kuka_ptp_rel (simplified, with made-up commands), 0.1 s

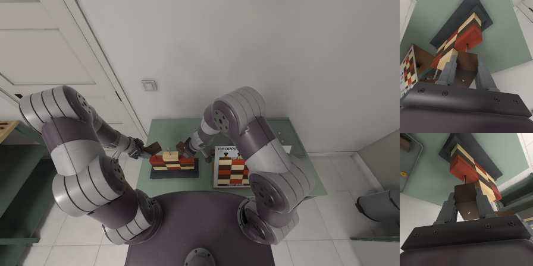R joints -33 19 32 109 -78 -9 59, 375 58 270, 21 31 -93, -81 58 1, 40. L joints 31 17 34 113 56 26 -137, 369 282 271, 22 -29 -93, 79 61 0, 40. Torso joints 898. Base. Head 0 54. Camera 15 2 944, 58 0 -81, 0 -100 0

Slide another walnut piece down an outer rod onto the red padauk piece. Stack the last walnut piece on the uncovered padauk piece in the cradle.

R: PTP_REL {A1 1.72, A2 3.50, A3 -4.04, A4 0.78, A5 -6.76, A6 -2.46, A7 -0.79}
R: GRIP(29.6)
L: PTP_REL {A1 -0.08, A2 2.21, A3 -1.01, A4 -2.19, A5 -4.38, A6 2.14, A7 -1.48}
L: GRIP(29.6)
